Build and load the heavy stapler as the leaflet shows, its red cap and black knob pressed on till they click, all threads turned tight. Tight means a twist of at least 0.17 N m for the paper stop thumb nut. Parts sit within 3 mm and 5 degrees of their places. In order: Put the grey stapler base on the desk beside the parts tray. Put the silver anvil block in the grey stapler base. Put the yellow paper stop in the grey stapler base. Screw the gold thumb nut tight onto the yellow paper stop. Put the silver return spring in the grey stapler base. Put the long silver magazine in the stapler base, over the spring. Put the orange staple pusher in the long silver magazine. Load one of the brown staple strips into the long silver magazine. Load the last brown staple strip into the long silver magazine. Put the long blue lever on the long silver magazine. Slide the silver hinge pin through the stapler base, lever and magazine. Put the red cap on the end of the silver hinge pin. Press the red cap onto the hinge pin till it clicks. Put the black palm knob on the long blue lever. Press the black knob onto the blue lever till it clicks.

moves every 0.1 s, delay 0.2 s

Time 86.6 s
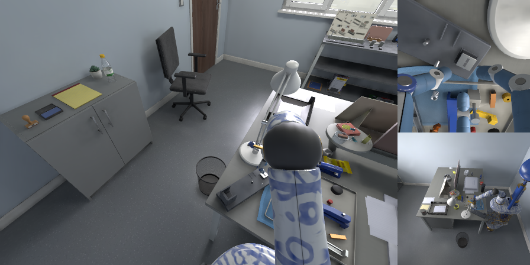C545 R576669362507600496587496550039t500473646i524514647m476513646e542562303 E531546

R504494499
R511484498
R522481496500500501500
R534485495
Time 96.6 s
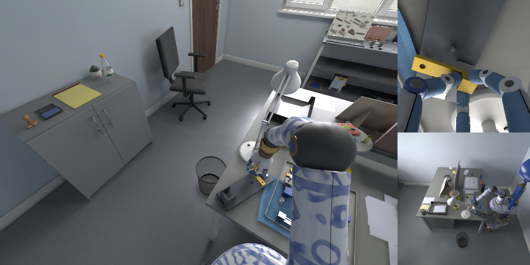C545 R564678363495600504464495593014t500488644i514507646m485507645e553561302 E531546

R498506499503500495500t501503498
R498504499502498497500t501503498
R497502499500495499500t501503499
R497502498499494500500t501503499
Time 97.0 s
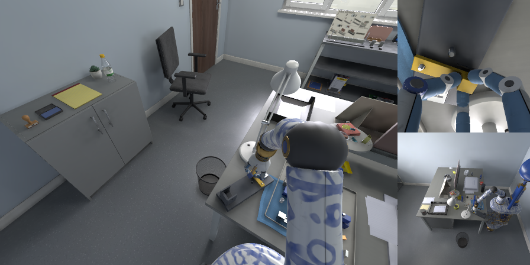C545 R564682363501600508464493593014t500488644i514507646m485507645e550561303 E531546

R497502498499494501500t501503499
R499502499499497502500t501504499
R501502501498499504500t501503498
R501501501497501505500t501503498i473495484m523497488
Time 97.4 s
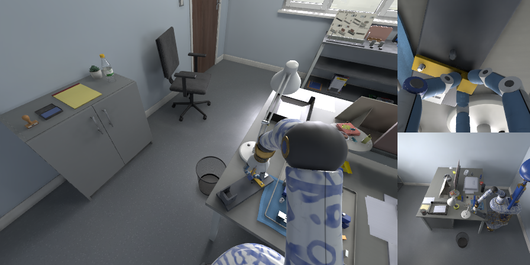C545 R563682362502600508456493590014t500488644i514507646m485507645e550560302 E531546

R502502501496501505500t501504498i471494482m525496487
Rt501504498
R500501501499500502500t501504498
R500501500t501504498
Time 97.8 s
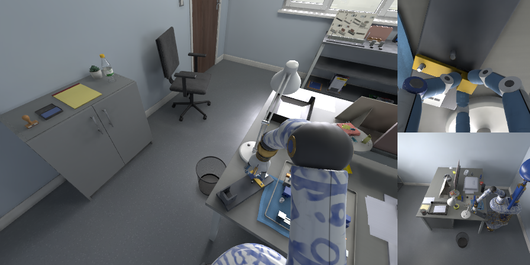C545 R563682362496600504457494590014t500488644i514507646m484507645e554562303 E531546

Rt501504498m526497486
Rt501503499i479492488m518494491
Rt500501500i492498497m507499498
Rt500499500i500501500m500501500
Rt500499500i501501500m499501500
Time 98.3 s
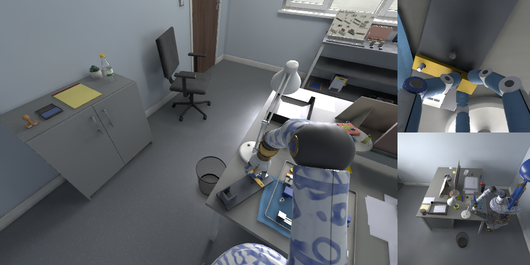C545 R563682363494600503457494590014t500487645i514506646m484506645e555562304 E531546

Rt500498500i501502500m499502500
Rt500497500i501502500m499502500
Ri501502500m498502500
Rt500496500
hold
Rt500497501m501500500
R500499500m502499500
R500494500t500498501
R500488500
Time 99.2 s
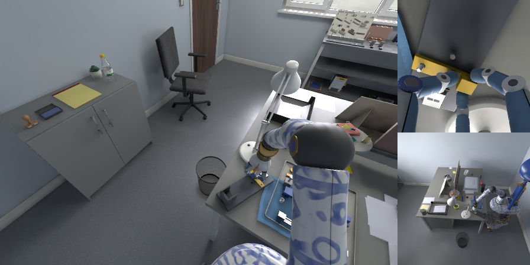C545 R563682362494600503457495590022t500483644i517509646m481509645e555563304 E531546

R500482500t500501500
R500478500t500499500i501501500
R500473500t500498501i502502500m499502501
R500472500t500496501
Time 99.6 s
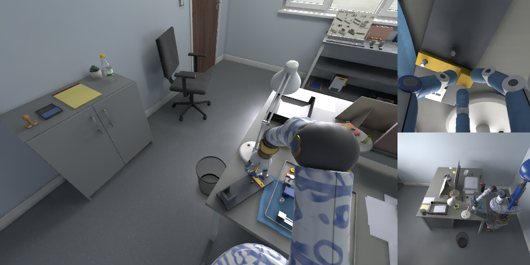C545 R563676362494600503457494590022t500482645i517509646m482508645e554559300 E531546

R500483500t500497501m498503501
R501494500t500498501
hold
R500500500t500499501
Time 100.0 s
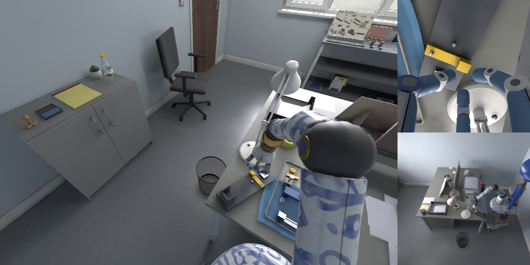C545 R563668363494600503457494590027t500479646i519511646m482510646e554556297 E531546

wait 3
R500500500
hold
hold
R508492501t500496500i504503501m496502501
R518485503500499499500
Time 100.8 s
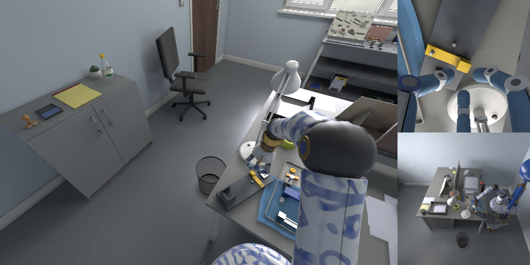C545 R563668362494600503457495590029t500477647i519511646m480511646e554556297 E531546

R528486505500497499500i504502500
R535491507500494499500t500498500i502501500m498501500
R542496507499492498500
R546498508499491498500
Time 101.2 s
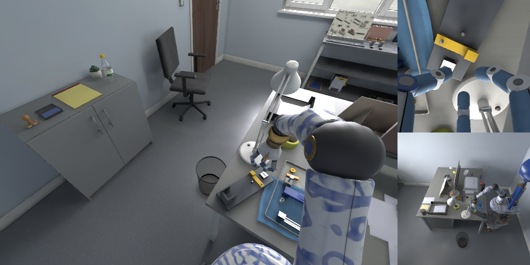C545 R570663364495600503455495589036t500474647i523513647m477513647e557555296 E531546

R548499509499490498500
R548500508499490498500
R547501508500491498500
R544502508500491498500e519520510
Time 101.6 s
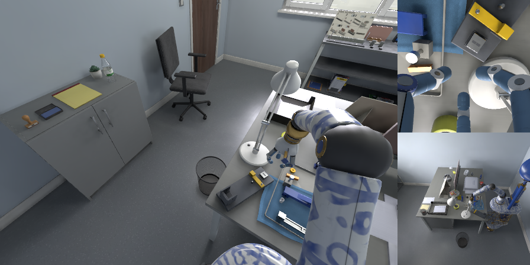C545 R590662368497600501443497582038t500473647i523513647m476513647e566561300 E531546

R539504507499492498500
R533506506500494498500
R526510504500497499500
R518513503
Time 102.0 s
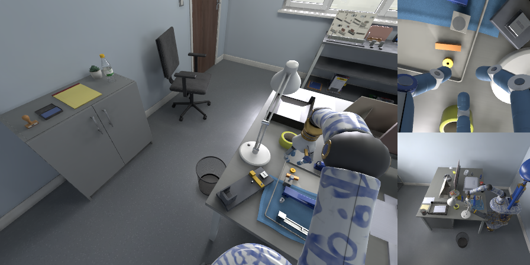C545 R609662372499600500433499574038t500473647i523513647m476513647e575570304 E531546

R509509502
hold
hold
hold
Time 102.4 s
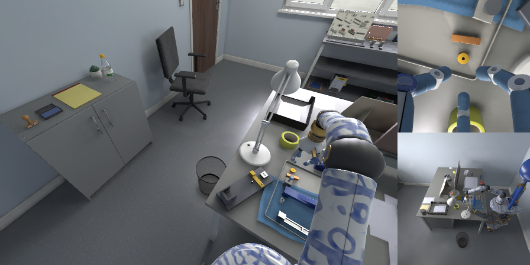C545 R617667373499600500431500572038t500473647i523513647m476513647e580576307 E531546

R500511500
R500523500
R500530499
R500531499
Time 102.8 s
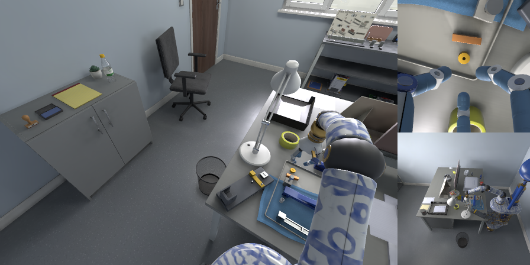C545 R617669373500600500431500572038t500473647i523513647m476513647e580577307 E531546

R500528499
R500525500
R499519500
R499514500
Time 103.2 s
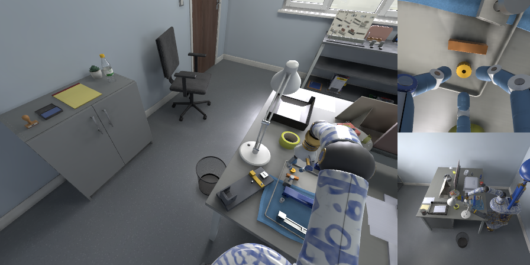C545 R617682373500600500431500572038t500473647i523513647m476513647e582582310 E531546

hold
R500502500
hold
hold
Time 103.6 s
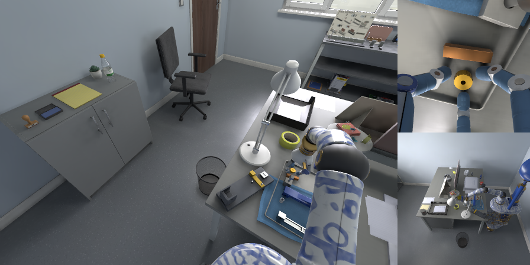C545 R617688373500600500431500572038t500473647i523513647m477513647e582586311 E531546

Rt500506500i495498500m505498500
Rt500512500i490495500m510495500
Rt500504499i496498499m504498499
Rt500509496i489493495m511493495
Rt500515493i481489490m518489490
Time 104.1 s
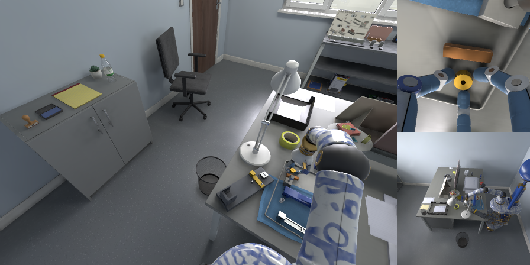C545 R617688373500600500431500572024t500481647i517510647m483510646e582586311 E531546

Rm518490491
Rt500511496i486492494m513493494
Rt500511495m513493493
Ri486491492m514492493
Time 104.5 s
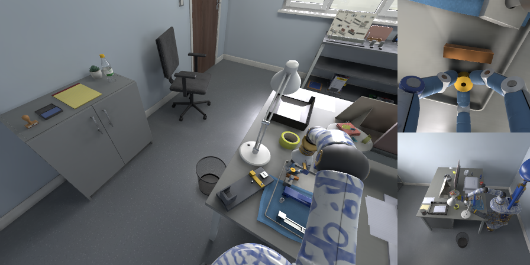C545 R617688373500600500431500572018t500483646i515509645m485508645e582586311 E531546

Rt500512494
Ri485490491m515492492
R500495500t500513494
R500487500i484490491m516491491
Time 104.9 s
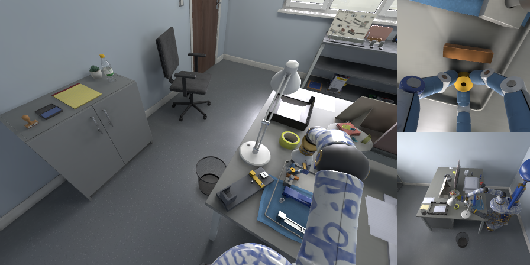C545 R617688373500600500431500572018t500483646i515509646m485508645e582586311 E531546

R500479500
R500473499t500514493i483490490m517491490
R500476500
R500488500t500516492i481488488m519489489
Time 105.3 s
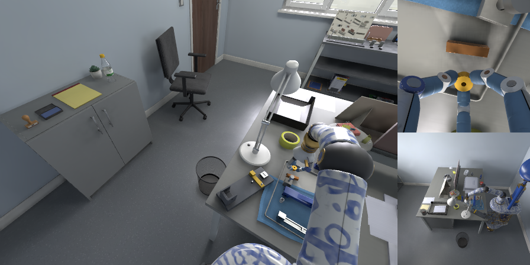C545 R617682373500600500431500572018t500483646i515509646m486508645e582583310 E531546

R500497500
hold
hold
R500487500
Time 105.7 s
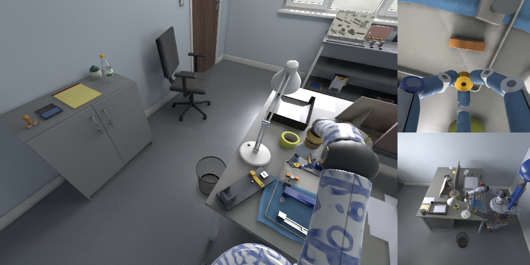C545 R617677373500600500431500572018t500483646i515509645m486508645e581580308 E531546

R499474500500498500500
R492469496500491500500
R484471492500483500500
R477479489500475500500
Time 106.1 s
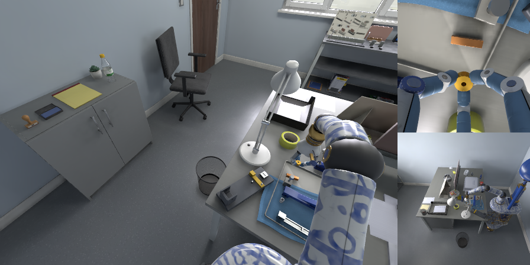C545 R617670373500600500429500570017t500483646i515509645m486508645e581577307 E531546

R472488487499470500500
R471495486499468500500e488479488
R470497486499467501500
R470499486499467501500
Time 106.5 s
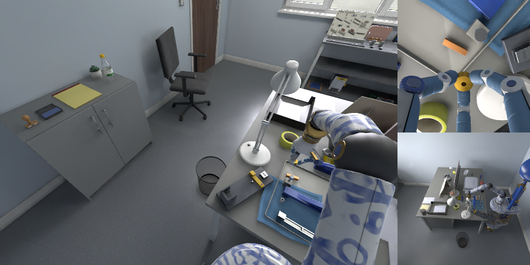C545 R605662367501600500405501532017t500483646i515509645m486508645e575563299 E531546

R471500486499468500500
R471500486499468500500
R470499486499468501500
R470500486499467501500
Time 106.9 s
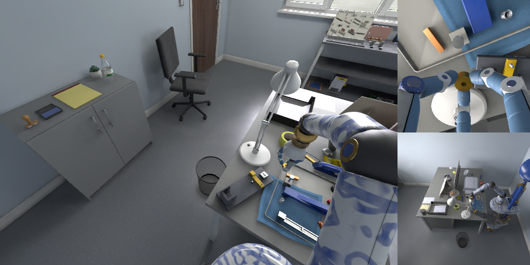C545 R593662361501600500401501489017t500483646i515509645m486508645e572558295 E531546

R470501486499467501500
R471504486499468501500
R472508487500469500500
R477516489500474500500
